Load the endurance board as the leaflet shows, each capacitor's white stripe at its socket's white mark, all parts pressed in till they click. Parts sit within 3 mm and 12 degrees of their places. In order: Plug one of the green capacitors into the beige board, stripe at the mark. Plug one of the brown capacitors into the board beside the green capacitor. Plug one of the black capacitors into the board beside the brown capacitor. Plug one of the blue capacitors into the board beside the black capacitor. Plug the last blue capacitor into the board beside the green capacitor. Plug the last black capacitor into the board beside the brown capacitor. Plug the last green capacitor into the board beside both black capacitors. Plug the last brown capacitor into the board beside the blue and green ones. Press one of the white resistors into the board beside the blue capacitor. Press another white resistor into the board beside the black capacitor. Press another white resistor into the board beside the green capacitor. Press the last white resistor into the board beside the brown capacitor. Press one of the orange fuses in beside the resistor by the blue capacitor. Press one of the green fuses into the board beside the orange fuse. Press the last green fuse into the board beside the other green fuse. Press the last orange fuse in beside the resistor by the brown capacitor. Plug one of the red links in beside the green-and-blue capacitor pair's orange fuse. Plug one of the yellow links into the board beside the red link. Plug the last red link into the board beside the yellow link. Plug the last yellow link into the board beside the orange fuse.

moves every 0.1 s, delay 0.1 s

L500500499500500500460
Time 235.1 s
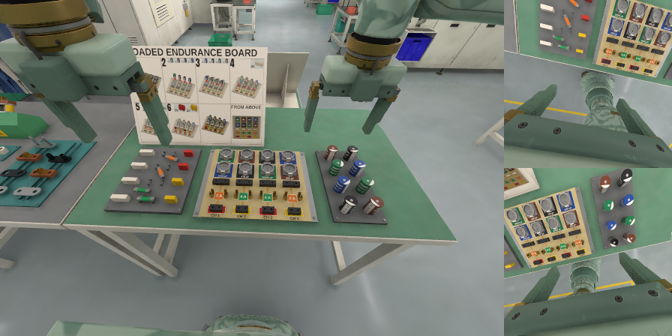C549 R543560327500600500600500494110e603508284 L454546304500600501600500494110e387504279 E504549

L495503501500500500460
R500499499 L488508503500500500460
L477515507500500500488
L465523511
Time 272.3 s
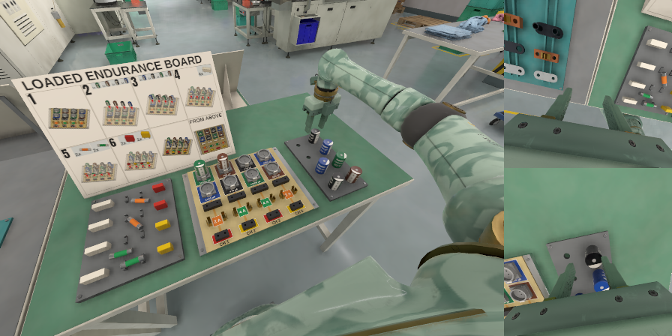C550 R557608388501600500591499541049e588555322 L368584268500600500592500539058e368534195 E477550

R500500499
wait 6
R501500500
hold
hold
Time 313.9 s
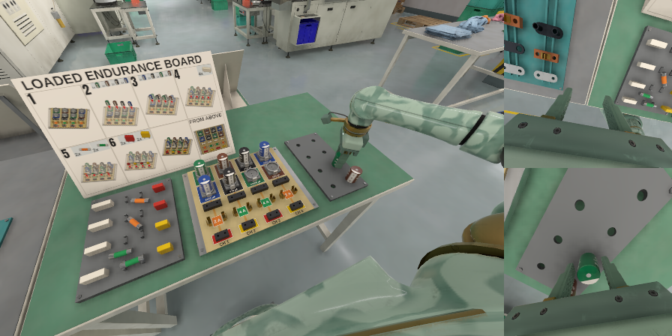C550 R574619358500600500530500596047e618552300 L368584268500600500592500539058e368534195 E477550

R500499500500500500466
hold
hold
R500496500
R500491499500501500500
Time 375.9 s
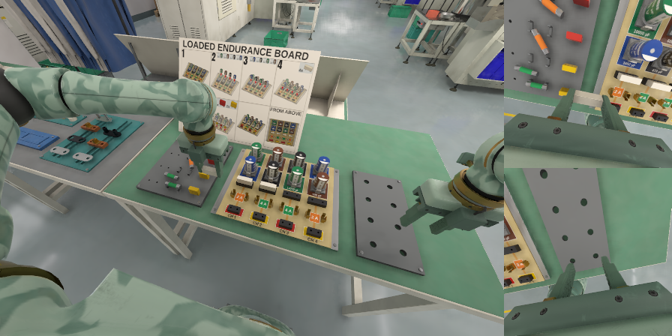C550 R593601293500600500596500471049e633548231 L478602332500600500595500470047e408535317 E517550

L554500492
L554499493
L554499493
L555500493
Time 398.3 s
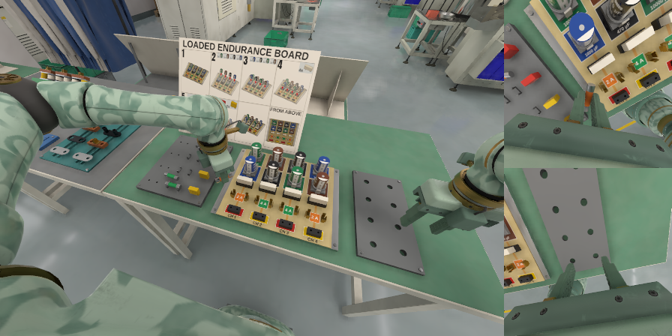C550 R593601292500600500596500471049e633548231 L483608330507600502536499407013e409541318 E517550

L517502485500519499500
L517503486500518499500
L515504488500518499500
L511505490500519499500
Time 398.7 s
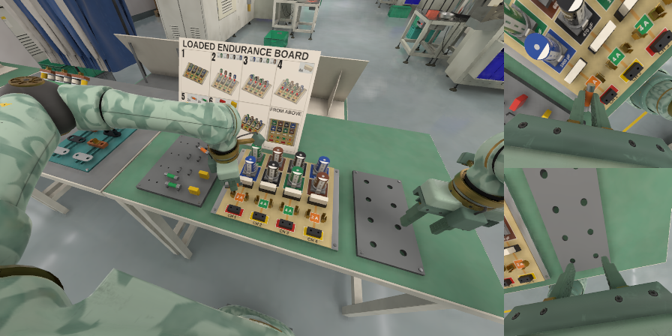C550 R593601292500600500596500471049e633548231 L490610325508600500509499400013e414543320 E517550

L507505493500519498500
L505505495500519498500
L503505497500518499500
L501504498500517500500
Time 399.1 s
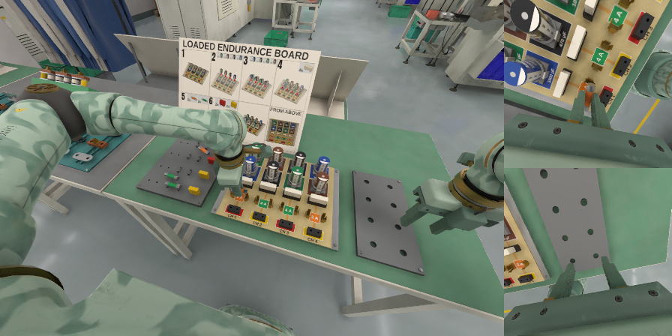C550 R593601292500600500596500471049e633548231 L493612323510600497481499402013e416547320 E517550

L500504499500511500500
L500503500
L500502500500501500500
hold
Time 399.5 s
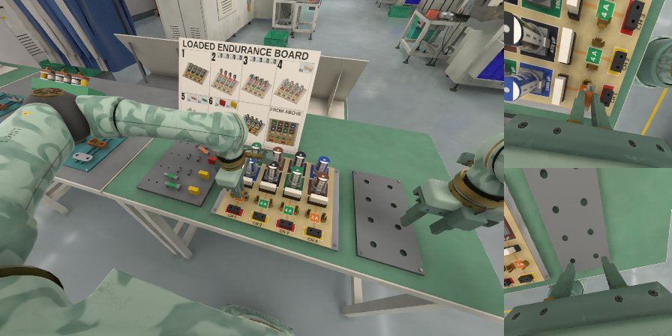C550 R593601292500600500596500471049e633548231 L493614323509600496471499404013e416548320 E517550

L499500499
hold
hold
hold
L500501502501500499500
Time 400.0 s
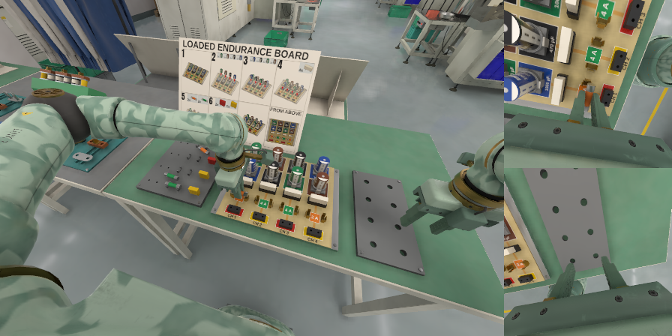C550 R593601292500600500596500471049e633548231 L493614322509600496471499404013e416548320 E517550

L500503504501501499500
L500503503501501499500
L500502501
L499503500
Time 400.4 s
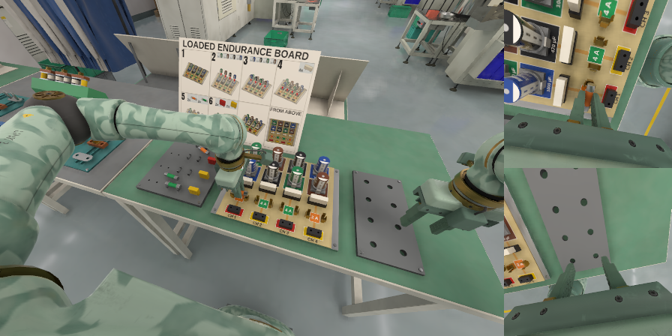C550 R593601292500600500596500471049e633548231 L493615324510599497470500405013e416549320 E517550

L499504500
L498503500
L498501501501500501500
L498502501502500505500
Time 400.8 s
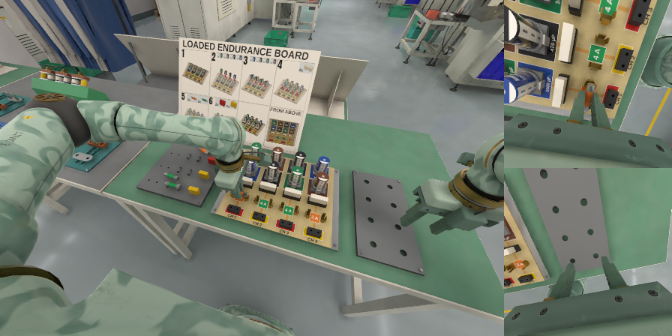C550 R593601292500600500596500471049e633548231 L492616324510599498470501405013e415550319 E517550

L499503500503500509500
L499506500502500508500
L500508499
L500509499
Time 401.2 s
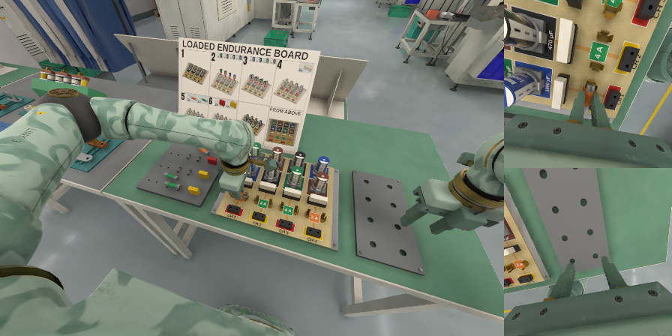C550 R593601293500600500596500471049e633548231 L492618324501600501470501404013e421549321 E517550

L499511499
hold
L499507499
L499503499
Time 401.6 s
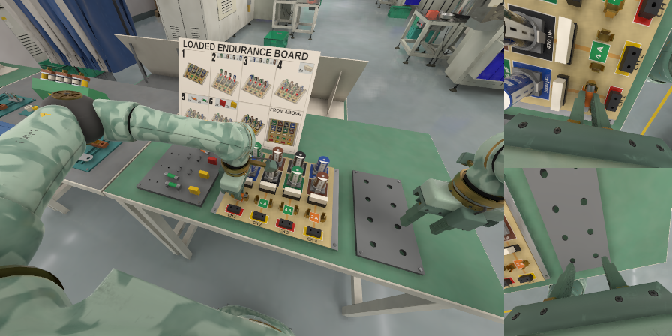C550 R593601293500600500596500471049e633548231 L492619324501600501470501405013e421549322 E517550

L499499499
L499498499
hold
hold
hold
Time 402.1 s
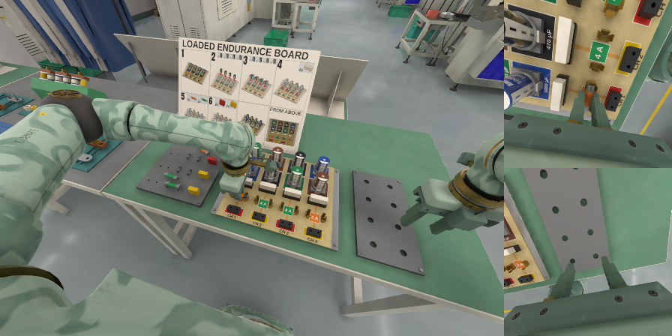C550 R593601292500600500596500471049e633548231 L492619324501600500470501404013e421549321 E517550

hold
L500498499500500500510
L500498499500500500508
hold
hold
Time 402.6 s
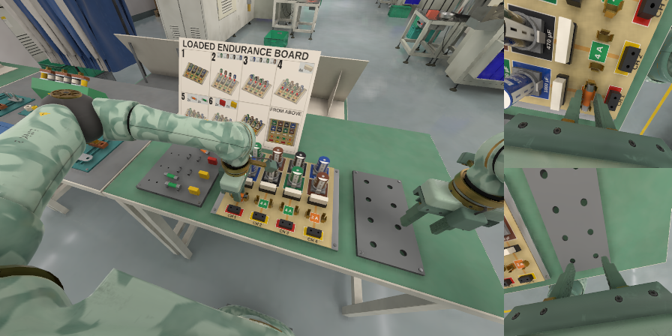C550 R593601293500600500596500471049e633548231 L492619324501600500470501404021e421549321 E517550

L500496500
L499490500
L496484500
L490479501
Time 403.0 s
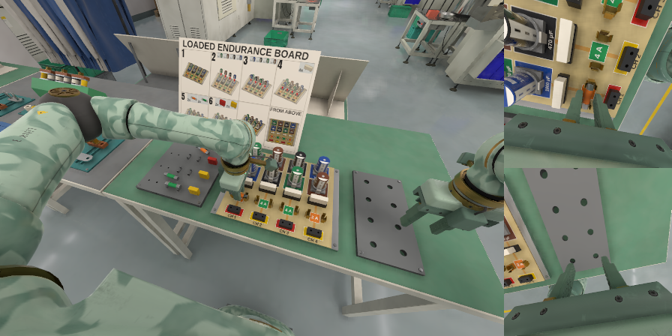C550 R593601292500600500596500471049e633548231 L492616324501600500470501405021e420547321 E517550

L478480504500500500497
L461485507
L449492508
L445496509499500500500
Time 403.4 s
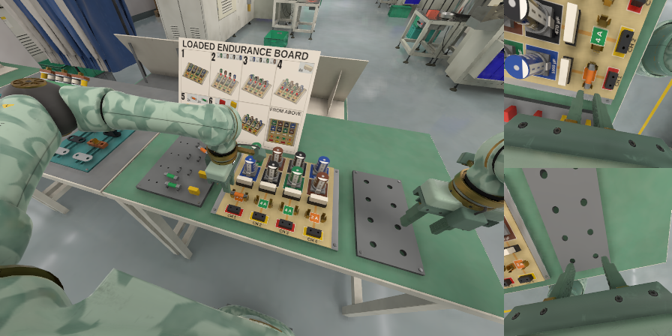C550 R593601292500600500596500471049e633548231 L480609326501600501470501405018e405543316 E517550

L444498509
L445500509
L446503509
L447507509
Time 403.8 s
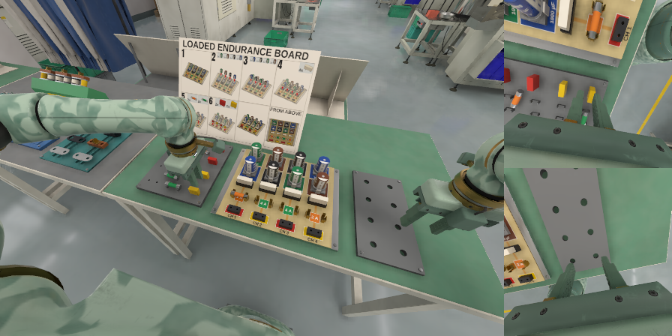C550 R593601292500600500596500471049e633548231 L456608331501600500470501405018e387542302 E517550

L456509507
L472511505
L487510502
L496507501
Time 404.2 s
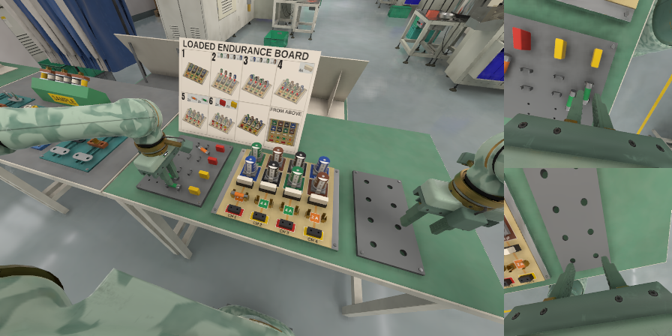C550 R593601293500600500596500471049e633548231 L441612334501600500470500405018e381543294 E517550

L499504500
hold
hold
L500500500
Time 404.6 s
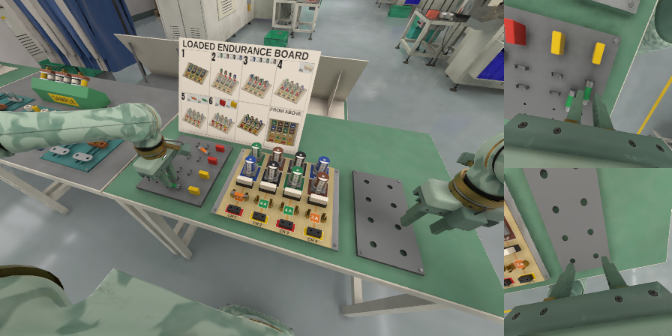C550 R593601292500600500596500471049e633548231 L440614334501600500470500405018e381543294 E517550

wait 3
L500503500501500500503
L499508501
L499511500
L500512499
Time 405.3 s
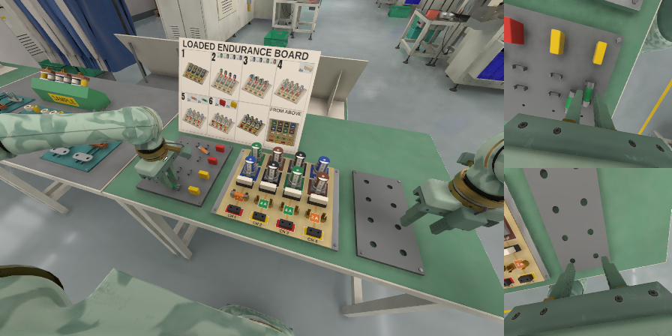C550 R593601292500600500596500471049e633548231 L440617334501600501470501405021e381544295 E517550

L500508500
L500504500
hold
hold
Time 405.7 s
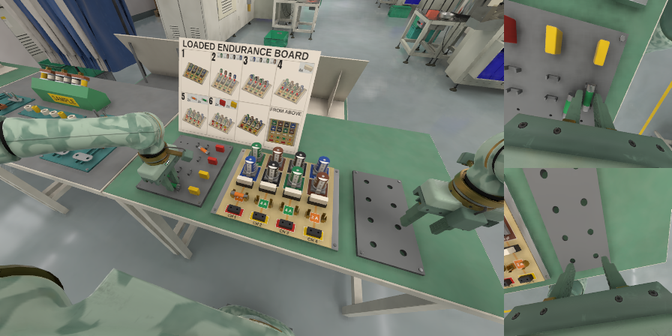C550 R593601292500600500596500471049e633548231 L440620334501600501470501405021e381545295 E517550

L500499499500500500479
hold
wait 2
L500499500
L500495500
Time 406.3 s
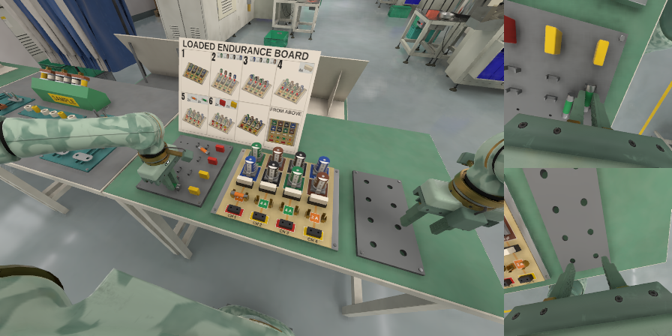C550 R593601292500600500596500471049e633548231 L440620334501600501470501405013e381545295 E517550

L501490500
L503483499
L507478498500500499500
L522478495
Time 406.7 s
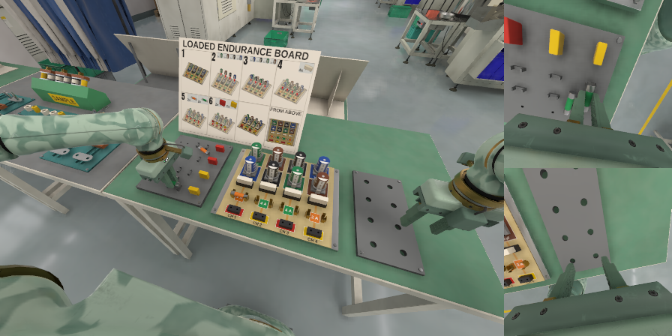C550 R593601292500600500596500471049e633548231 L441614334501600501470501405013e381543295 E517550

L537482492499500498500e518495521
L548488490499500498500
L553494488499500498500
L555497488499500498500
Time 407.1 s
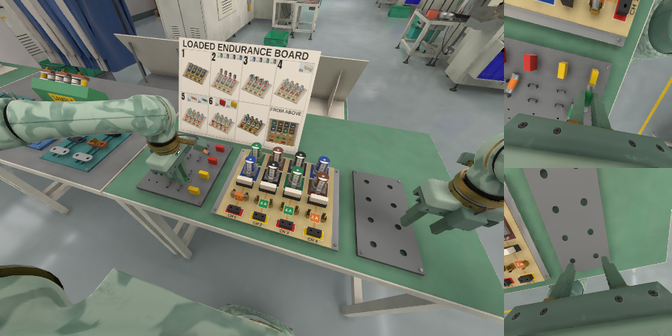C550 R593601292500600500596500471049e633548231 L457608330503600500470501405013e391542305 E517550

L555498488
L554499488500500498500
L554500488500500497500
L555500488500500497500
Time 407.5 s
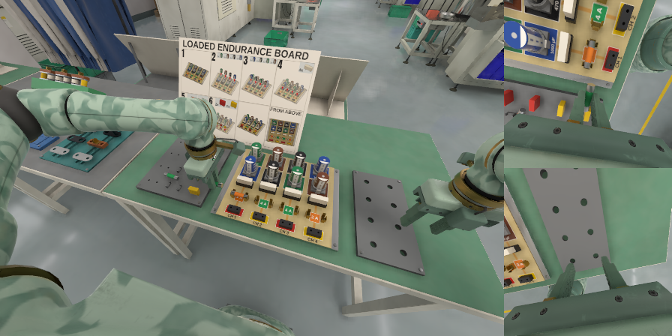C550 R593601292500600500596500471049e633548231 L480607325505600499470501405013e409543317 E517550

L555501488500500497500
L553504488500500497500
L549508489
L534511492499500498500
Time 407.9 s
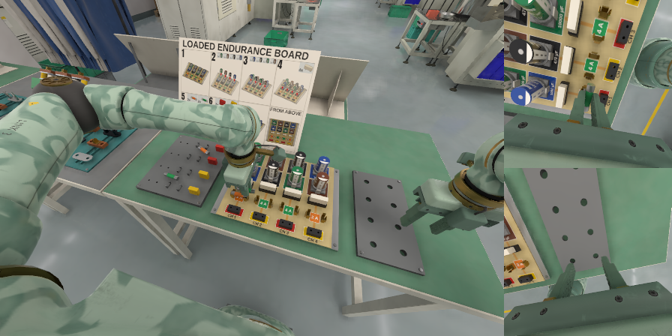C550 R593601292500600500596500471049e633548231 L503609320508600499470501404013e429545324 E517550

L519511495499500497500
L507508498
L501505500
L500503500
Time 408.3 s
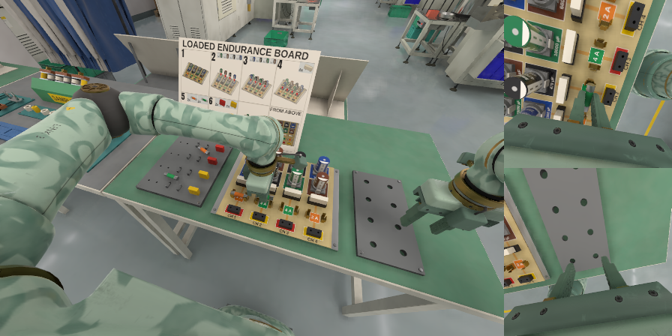C550 R593601292500600500596500471049e633548231 L511613318510599498470501404013e433548324 E517550

hold
hold
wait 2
L499503500
L499507499500500501500
